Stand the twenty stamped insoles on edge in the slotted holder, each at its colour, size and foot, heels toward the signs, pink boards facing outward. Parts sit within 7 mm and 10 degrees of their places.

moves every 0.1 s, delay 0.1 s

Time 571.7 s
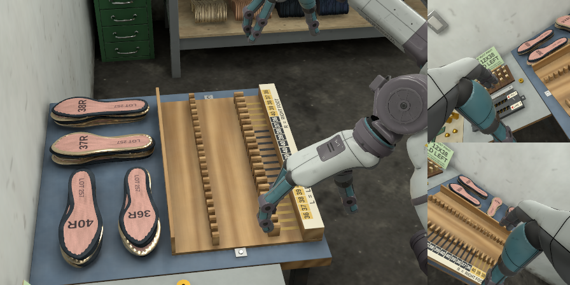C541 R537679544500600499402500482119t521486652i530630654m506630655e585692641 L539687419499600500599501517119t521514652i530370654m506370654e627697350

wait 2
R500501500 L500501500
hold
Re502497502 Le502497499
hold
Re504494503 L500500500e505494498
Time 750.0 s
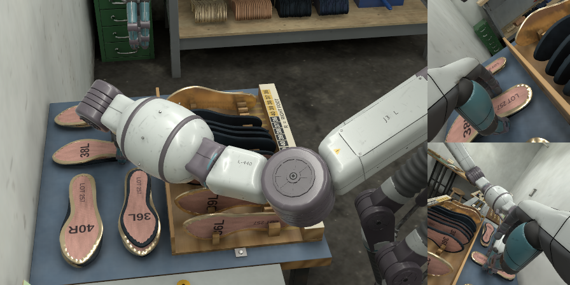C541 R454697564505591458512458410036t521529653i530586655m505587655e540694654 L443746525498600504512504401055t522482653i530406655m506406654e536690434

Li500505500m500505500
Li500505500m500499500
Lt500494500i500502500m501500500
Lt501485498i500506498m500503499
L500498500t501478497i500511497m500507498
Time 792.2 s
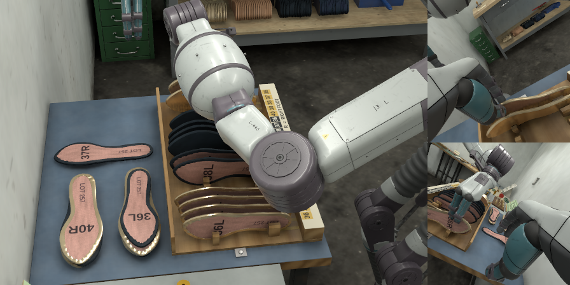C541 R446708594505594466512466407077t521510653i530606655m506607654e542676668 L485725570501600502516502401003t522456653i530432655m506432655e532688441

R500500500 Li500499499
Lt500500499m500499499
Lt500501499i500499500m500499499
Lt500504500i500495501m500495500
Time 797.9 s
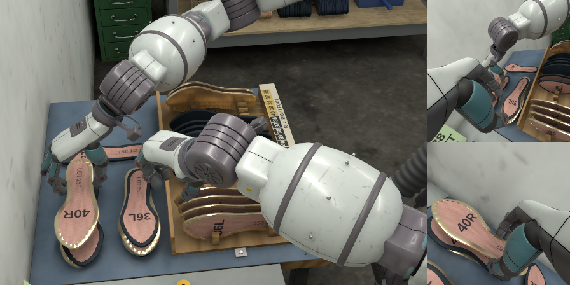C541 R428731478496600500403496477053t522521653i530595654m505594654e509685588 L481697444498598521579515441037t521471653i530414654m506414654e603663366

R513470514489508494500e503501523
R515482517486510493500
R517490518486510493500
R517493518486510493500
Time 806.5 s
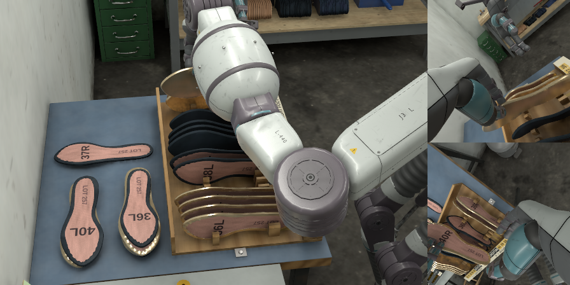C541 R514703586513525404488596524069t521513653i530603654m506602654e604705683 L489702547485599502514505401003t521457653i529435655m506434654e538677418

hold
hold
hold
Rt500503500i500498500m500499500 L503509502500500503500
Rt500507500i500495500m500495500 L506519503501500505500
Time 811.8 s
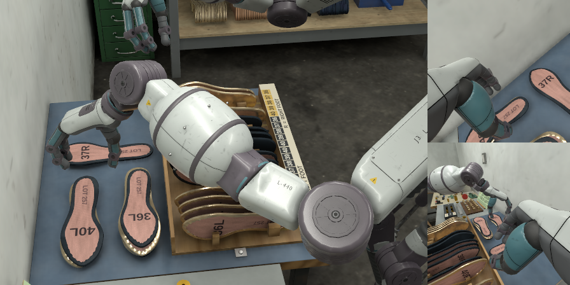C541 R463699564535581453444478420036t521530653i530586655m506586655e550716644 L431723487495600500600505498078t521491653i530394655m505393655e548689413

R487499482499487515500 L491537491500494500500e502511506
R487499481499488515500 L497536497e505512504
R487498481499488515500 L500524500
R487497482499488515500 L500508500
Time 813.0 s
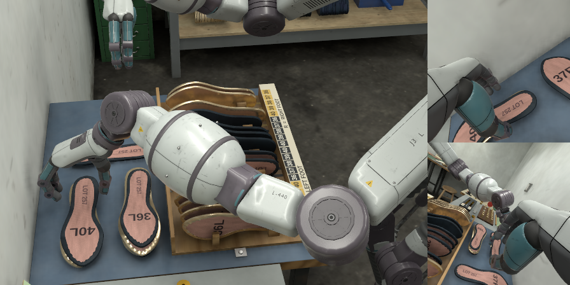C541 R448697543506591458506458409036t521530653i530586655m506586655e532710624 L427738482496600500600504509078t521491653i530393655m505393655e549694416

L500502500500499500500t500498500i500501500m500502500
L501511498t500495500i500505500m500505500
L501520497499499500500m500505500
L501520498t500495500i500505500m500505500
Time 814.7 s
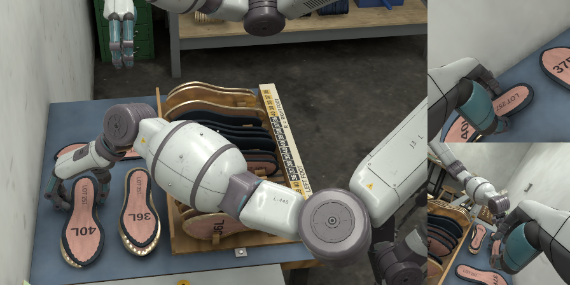C541 R448697543506591458506458409036t521530653i530586655m506586655e532710624 L427746481496600499599504510053t522480653i530408654m506407654e550697417

R500500500 L500460500e492482494
L501452501e491478493
L503450500501505500500e495479489
L508458501502511500500e501483485
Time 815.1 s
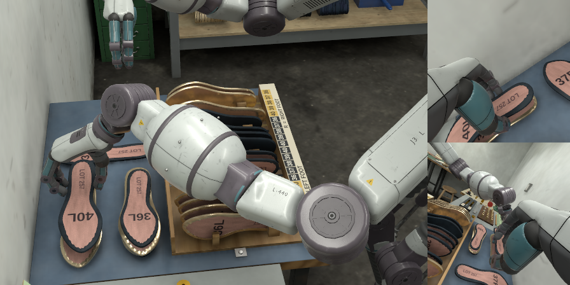C541 R448697543506591458506458409036t521530653i530586655m506586655e532710624 L427731481495600499599505510053t522481653i530408654m506407655e548691414

L513471500502516500500
L515480500503519501500
L516489500503520501500
L515492500503520501500
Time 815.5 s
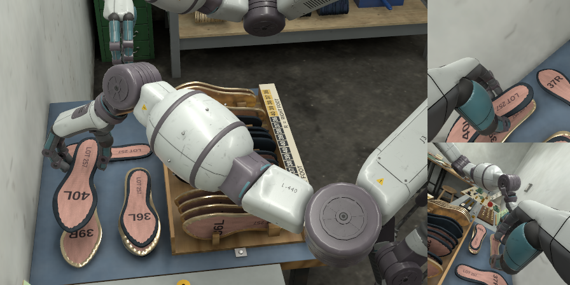C541 R448697543506591458506458409036t521530653i530586655m506586655e532710624 L432718482494600502599506490053t522481653i530408654m506407655e551686407

L515493501503520500500
L515493501504520500500
L516494501504519501500
L516494500504519502500
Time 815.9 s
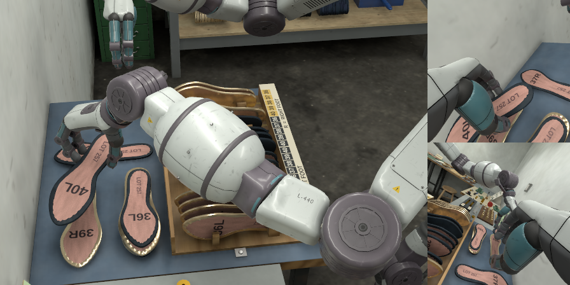C541 R448697543506591458506458409036t521530653i530586655m506586655e532710624 L438715483494600507592508463053t522481653i530408654m506407655e556684401

L517494500505519502500
L517494500506519502500e511498488
L518495501506519503500
R500499498499500500500 L518495500507519504500
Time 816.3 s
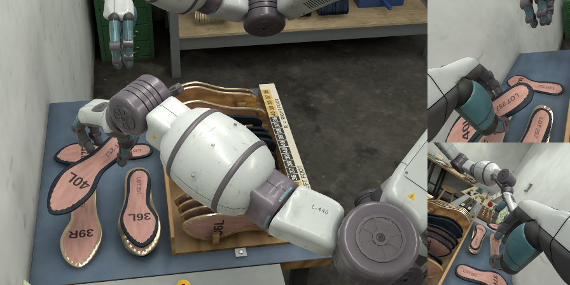C541 R448697543506591458506458409036t521530653i530586655m506586655e532710624 L445712484493599515579514440053t522481653i530408654m506407655e561684396

R498496488494499501500 L518496500508518504500
R495493475488499502500 L518497499509517505500
R495492464486499501500 L519497499510516506500
R496494458488499501500 L519498499512516506500
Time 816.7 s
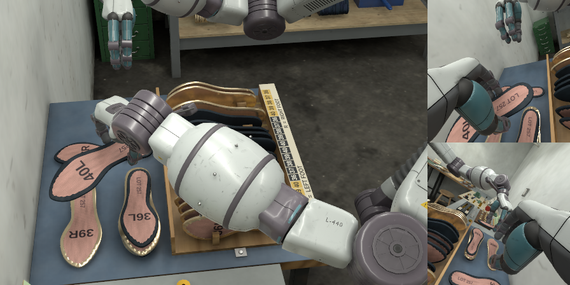C541 R447695538505587451507450413036t521530653i530586655m506586655e532712620 L453709484491596526559526424053t522481653i530408654m506407655e566687393

R499494455490499501500 L519498499513515506500t502477496
R500495455491499501500 L519500499513513507500
R500495455492500501500 L520500500514512507500
R500496455493500501500 L520500500514512507500
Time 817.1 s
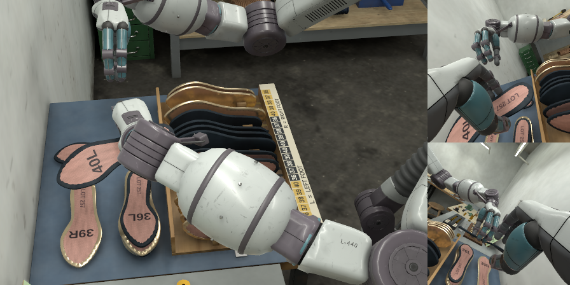C541 R447693520506578438509438422036t521530653i530586655m506586655e531716607 L460708485488589544539545419053t522481653i530408654m506408655e573695393

R501496454493500501500 L519500500514512507500
R501497457493500501500e498501483 L518501500514512508500
R501498473e498498496 L518501500515512507500
R500499491498500501500e499498503 L517501500514511507500
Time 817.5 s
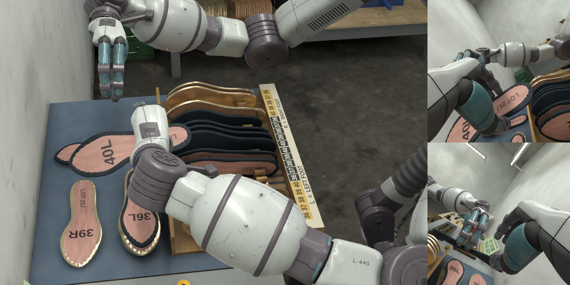C541 R448691500505572431509431429036t521530653i530586655m506586655e531718596 L468707486487577562519563425053t523481653i530408654m506408655e580705396

L511501502509507504500
L504501501503503501500
hold
hold
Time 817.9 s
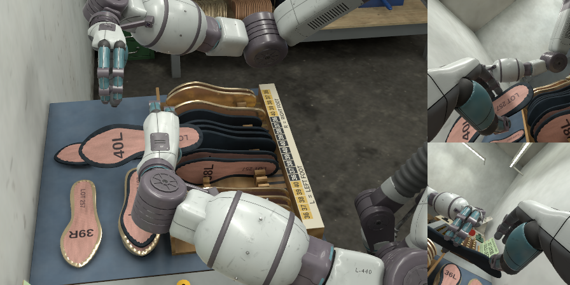C541 R448690498505571429510429430036t521530653i530586655m506586655e530717597 L473707486489568573507573433053t523481653i530408654m506408655e582711399

hold
hold
R499511494500500497500t500504500i500496500m500496500
R498522488500501495500t500505500i500494500m500495500e502503498
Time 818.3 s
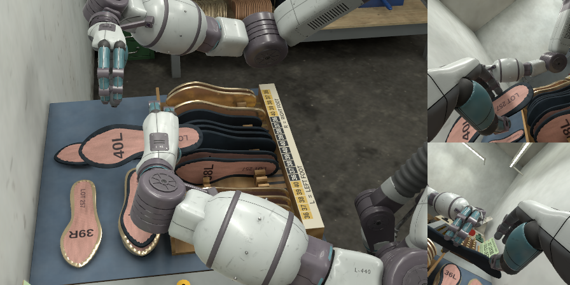C541 R448691498505571429510429430036t521530653i530586655m506586655e530717597 L473707486489568573507573432053t523481653i530408654m506408655e582711399

R498526484500501495500t500505500i500494500m500495500e502501503
R499519487500501497500t500504500i500494500m500495500e501500503
R500513489t500503500i500494500m500495500e501502497
R501510491t500503500i500494500m500495500e502504495
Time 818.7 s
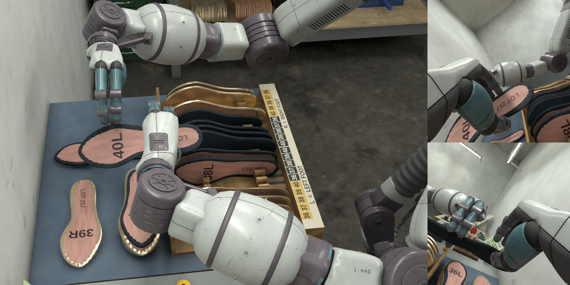C541 R448700492509570430504429430022t521536653i530578655m506579655e531718597 L473707486489568573507573432053t523481653i530408654m506408655e582710399

R501505494t500504500i500494500m500495500e501502497
Rt500504500i500494500m500495500
Rt500504500i500493500m500495500
Rt500504500i500493500m500495500
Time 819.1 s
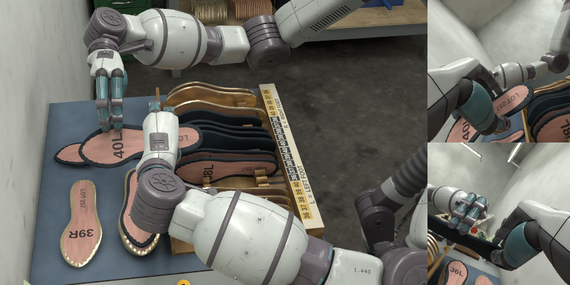C541 R448702490509570430505429430011t521540653i530571655m506573655e531719595 L473707486489568573507573432053t523481653i530408654m506408655e582711399

Rt500504500m500495500
Rt500499500i500498499m500494500 L500500500
Rt500504499i500494498m500499499 Lt500483497i500510498m500507498
Rt501510497i499491497m500499498 Lt500494500i500504500m500502500
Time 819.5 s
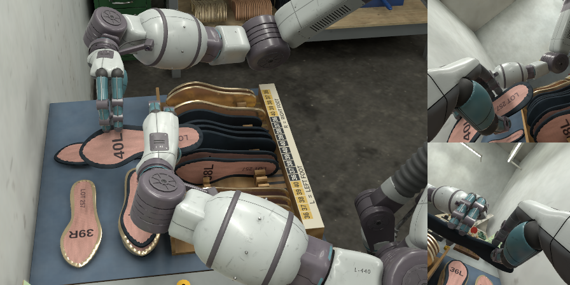C541 R448702490509570430504429430006t522541654i530567655m506567655e531719596 L473707486490568573507573432053t523481653i530408654m506408655e582711400

Rt501517495i499488496m500498498 Lt500501500i500499500m500499500
Rt501518494i499487495m500496498
L500498498i500499500m500499500
Ri499486495 L502489489t500500499i500499500m500499500
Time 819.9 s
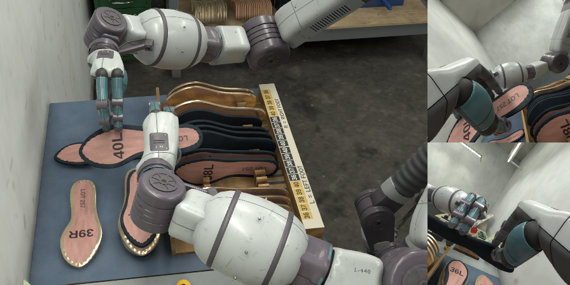C541 R448702490509570430504429430003t521543653i530566655m506567654e531719596 L473707486489568573507573432057t523483653i530406655m506406655e582711400

R502500501 L502480477t500502500i500497500m500497500
R515499504506500502500i499487495m500495498 L500478465496500500500t500506500i500493500m500492500e502477480
R530499507513500504500 L496485458491500499500t499504500
R538498510517500505500 L493495459486500498500t499501500
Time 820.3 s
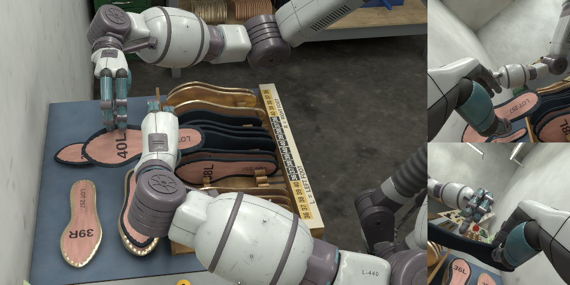C541 R452702491507574433506433426003t520543653i530565655m506568654e532719597 L473700476489571570507571430065t523486653i530401655m506401655e583706395

R540501511518500505500 L490506464483500497500t499499500m500499499
R538500510517500505500 L487511466481499497500
R538500509517500505500 L486513466481499497500
R538500509517499504500 L487513465481500497500i499499500
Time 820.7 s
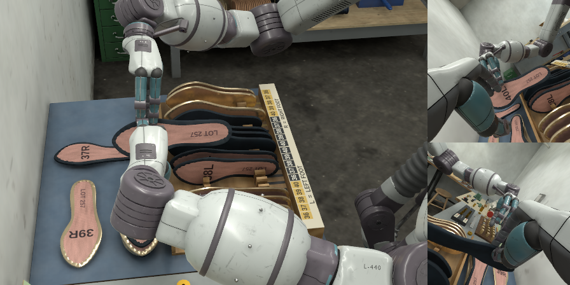C541 R467703497499589454510454412003t520543653i530565655m506568654e534718611 L470703460492585551511552415067t522486653i530399655m506399654e580695389

R539500510517499504500t504517495 L488511468483500497500e487477495
R539500510517500504500 L492507480489500498500
R538501510517500505500 L497503492495500500500
R538500509517500505500
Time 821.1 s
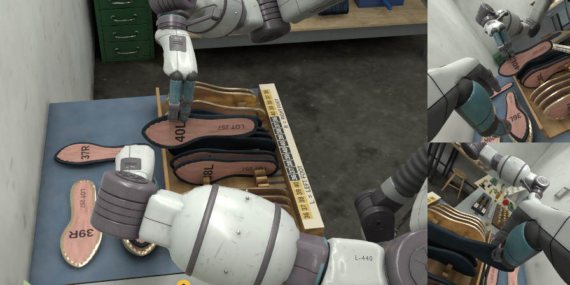C541 R483703503492597477512478403003t521543653i530565655m506567654e534714620 L466708448496594535512535407067t522486653i529399655m506399654e575687387

R536500509517500504500 L500499500
R523500505511500502500
R508500502
hold
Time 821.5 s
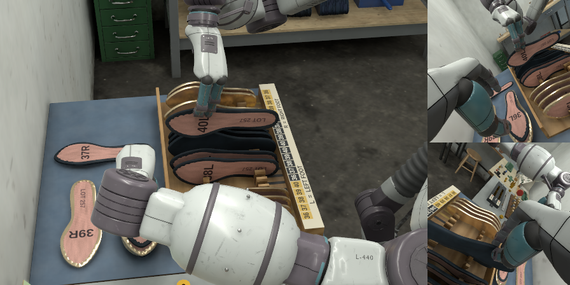C541 R494703507485599495512497401003t521543653i530565655m506567654e531709624 L466707448495594534512534407067t522486653i529399655m506399654e575686387

hold
hold
hold
R500499499
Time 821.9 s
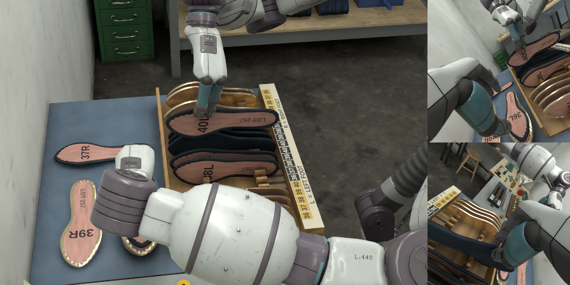C541 R494704507486599495513497401003t521543653i530565655m506567654e531709624 L466707448496594534512534407067t522486653i529399655m506399654e575686387

hold
R500500499
hold
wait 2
R505506500497503506500 Lt500499500i500501500m500501500
